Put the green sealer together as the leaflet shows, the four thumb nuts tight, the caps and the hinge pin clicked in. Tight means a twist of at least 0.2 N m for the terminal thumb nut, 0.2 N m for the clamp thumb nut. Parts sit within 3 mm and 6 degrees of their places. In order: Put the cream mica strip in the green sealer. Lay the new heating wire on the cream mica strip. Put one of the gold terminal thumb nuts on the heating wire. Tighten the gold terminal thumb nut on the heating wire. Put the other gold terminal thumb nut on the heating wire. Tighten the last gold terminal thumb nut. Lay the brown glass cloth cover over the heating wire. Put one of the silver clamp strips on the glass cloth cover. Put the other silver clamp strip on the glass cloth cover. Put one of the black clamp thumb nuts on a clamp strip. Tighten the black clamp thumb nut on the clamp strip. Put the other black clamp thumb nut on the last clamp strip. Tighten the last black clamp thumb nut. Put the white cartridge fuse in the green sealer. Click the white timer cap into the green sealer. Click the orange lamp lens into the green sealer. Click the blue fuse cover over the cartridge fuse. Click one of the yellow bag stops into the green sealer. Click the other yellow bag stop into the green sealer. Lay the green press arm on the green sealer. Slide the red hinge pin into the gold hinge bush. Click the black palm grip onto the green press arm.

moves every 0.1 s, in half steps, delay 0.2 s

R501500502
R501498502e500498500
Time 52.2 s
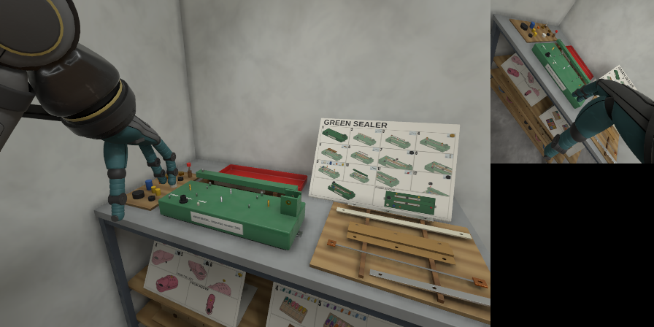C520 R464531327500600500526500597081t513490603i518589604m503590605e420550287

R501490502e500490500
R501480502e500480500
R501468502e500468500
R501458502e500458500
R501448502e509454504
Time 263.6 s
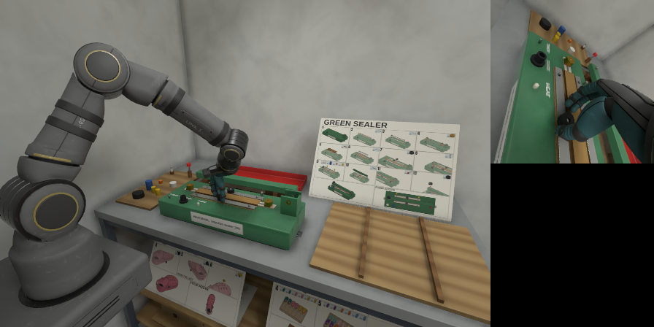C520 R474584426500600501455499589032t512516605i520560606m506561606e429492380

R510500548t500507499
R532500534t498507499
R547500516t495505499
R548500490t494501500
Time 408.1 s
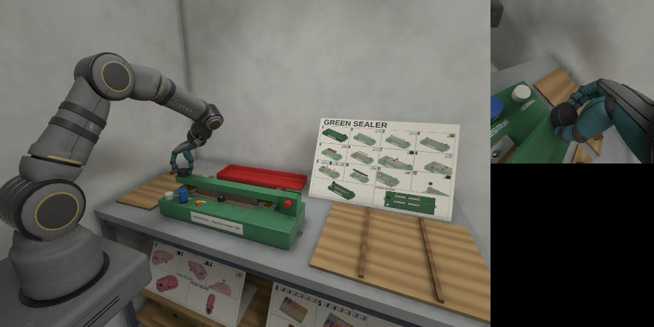C520 R442571451495600502406495535037t513513605i520563605m506562605e427495386

Rt500498500i500503500m500503500
Rt500492500i500508500m500508500
Rt500487500i500513500m500513500
Rt500484500i500516500m500517500
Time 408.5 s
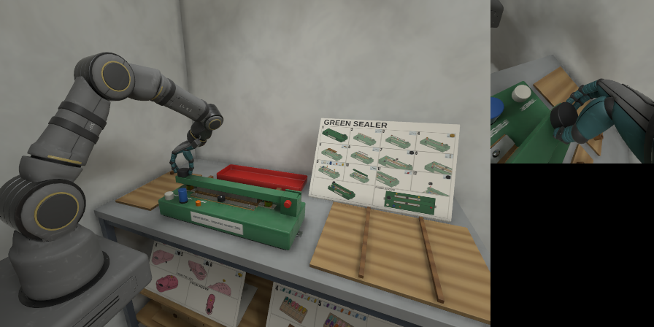C520 R443571450495600502406495535042t512511605i520566605m506565605e427495386

Rt500483498i500515499m500518500
Rm500513500
Ri500507499
hold
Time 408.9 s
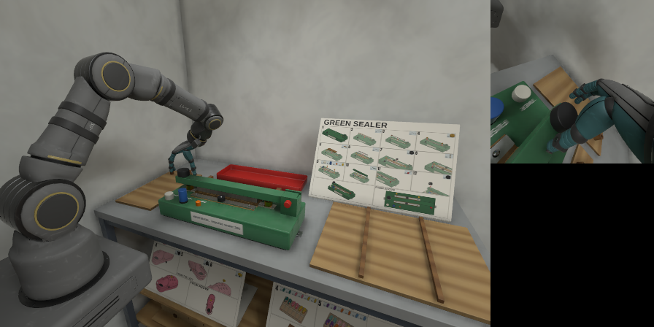C520 R443571450495600502406495535079t512493604i520584605m506585605e427495386

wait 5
R500498500
R500496500
R502486499
R503470498501500502500
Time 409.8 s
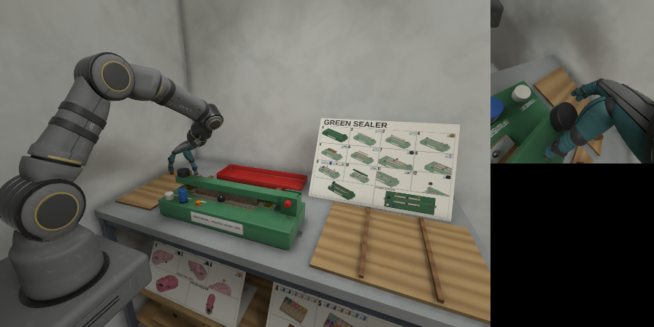C520 R442571450495600502406495535081t512489603i520589604m506589605e427495386

R515464493501504506500
R531472486505508511500
R546488479506510517500
R554500474507512519500
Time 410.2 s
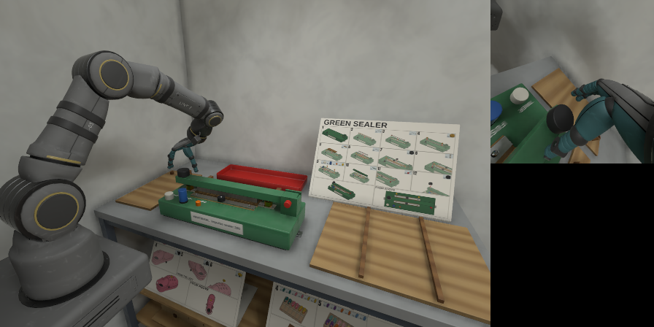C520 R443568450494600502407494535081t512489603i520589604m506589605e427494385

R553508475509512518500
R544514480507510515500
R529514487505508511500
R516510492
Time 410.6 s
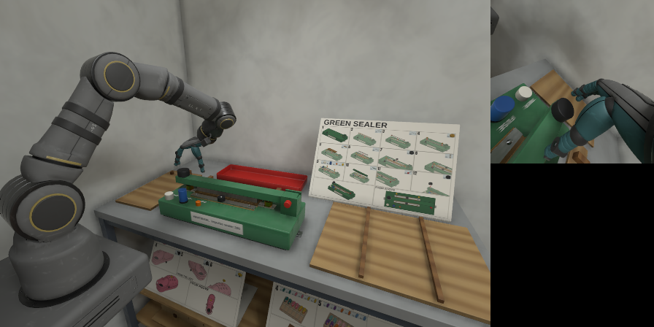C520 R450567447485599507410484541081t512489603i520589604m506589605e432496383

R507504496501502502500
hold
hold
hold
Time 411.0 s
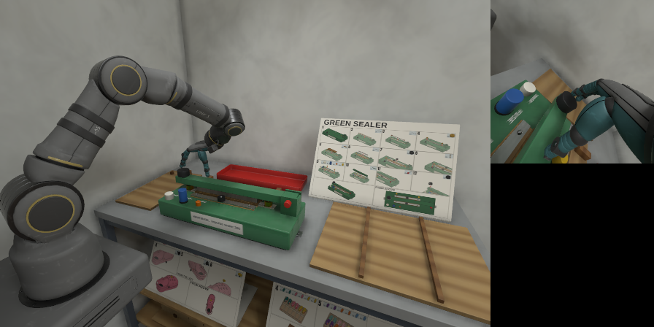C520 R454569445481598509413478543081t512489603i520589604m506589605e435497383

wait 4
R502506499497500495500
R502512499495500491500
R500518500
R500522500
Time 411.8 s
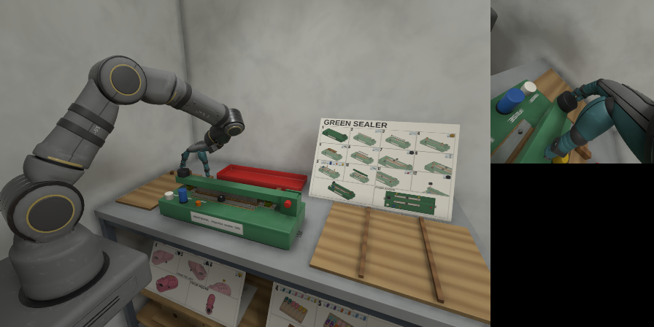C520 R454569445482598509412480544081t512489603i520589604m506589605e435497383

R500522500499500498500
R500526500
R501530502
R499534503m500496502
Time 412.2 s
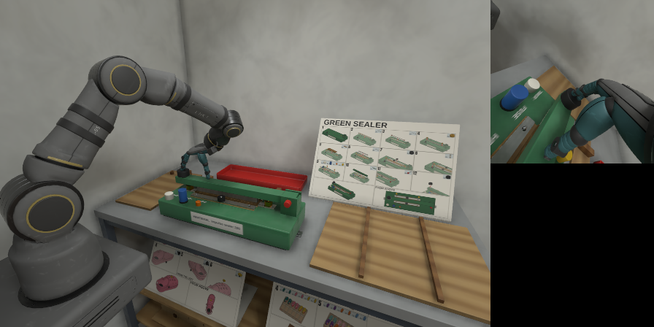C520 R454571445484598508412482544081t512489603i520590604m506592604e434497384

hold
R499530503m500495503
R499518503t501500500m500494503
R499504503i499498501
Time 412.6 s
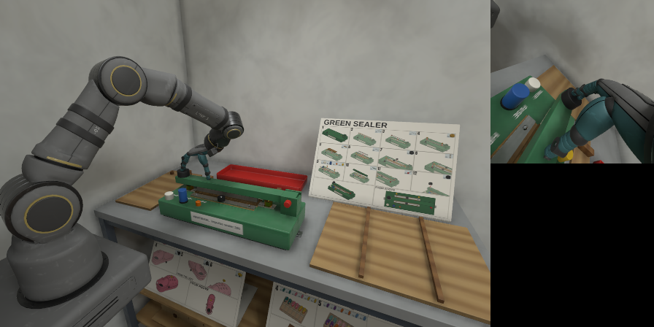C520 R454571444484598509412481544081t512489603i520590604m506593603e435498384

R499490503498498501500t501500500m499493504
R498480501500500504500m499492504
R498480501
R500484500i501500500m500497500
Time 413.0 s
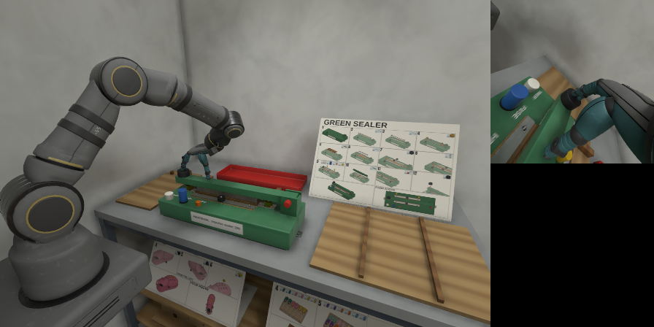C520 R454571445483598509412481543081t513489603i520589604m505591606e435498384

Rm500503498
hold
Ri500501500
Rm500502499
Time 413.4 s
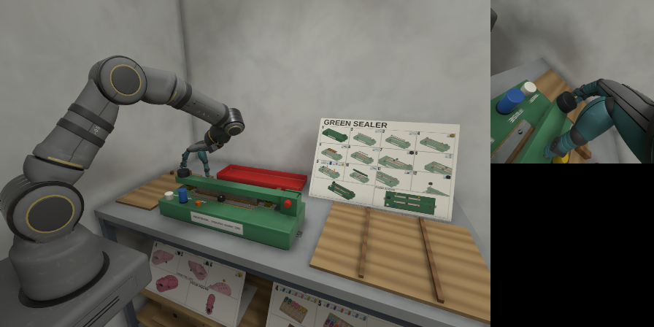C520 R454568445481598509412479544081t513490603i520588605m505587606e435497383

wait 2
R499468498
R498434492
R487404471
R477396451
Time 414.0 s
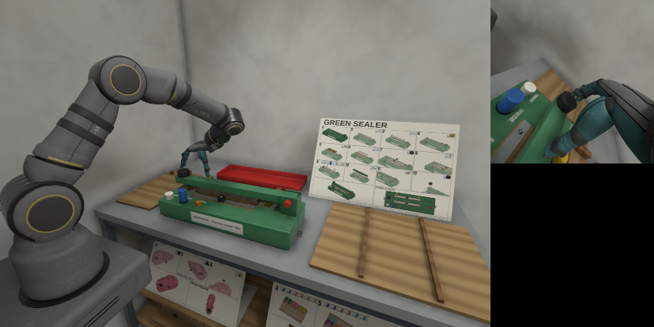C520 R454568445481598509412480544081t513490603i520588605m505590605e435497383

R471406438
R474424441
R482452459
hold
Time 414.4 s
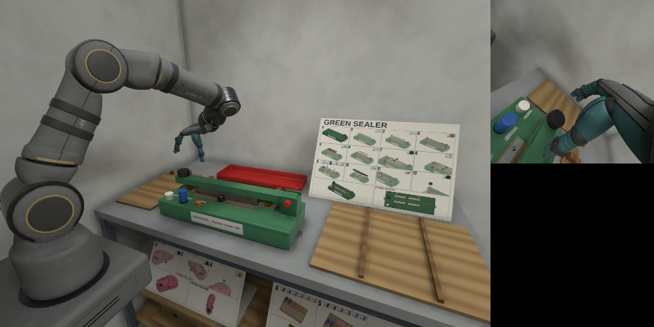C520 R451552439482598509412480544081t513490603i520588605m505590605e429490375

hold
R500500500
hold
hold
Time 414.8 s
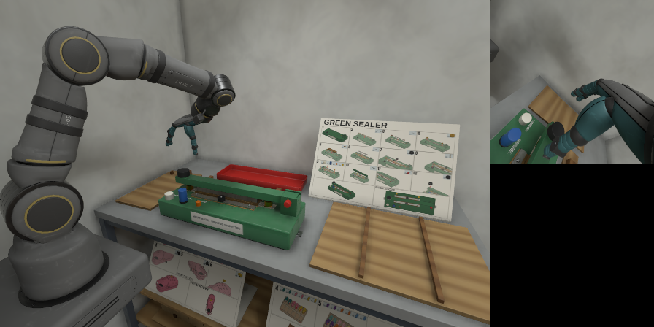C520 R449546433482598509412480544081t513490603i520588605m505590605e425487370

hold
hold
hold
hold
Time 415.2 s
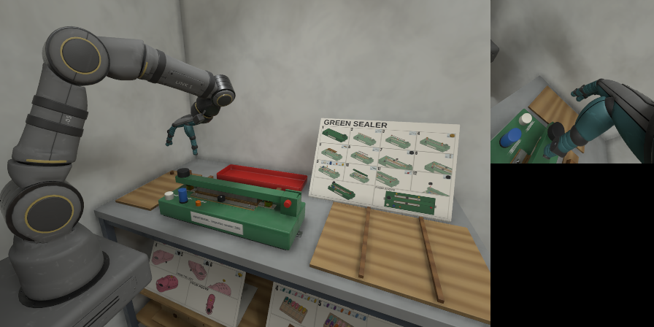C520 R449546434482598509412480544081t513490603i520588605m505590605e425487370

hold
hold
hold
hold
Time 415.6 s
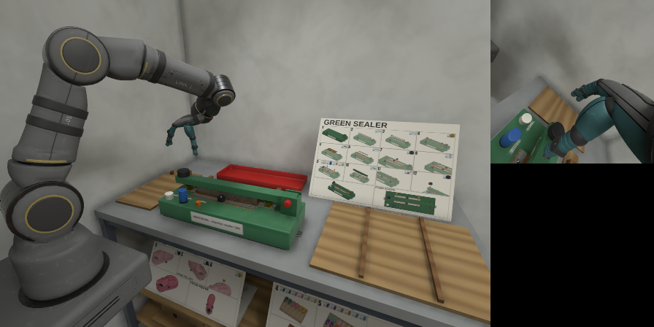C520 R449546434482598509412480544081t513490603i520588605m505590605e425487370

done
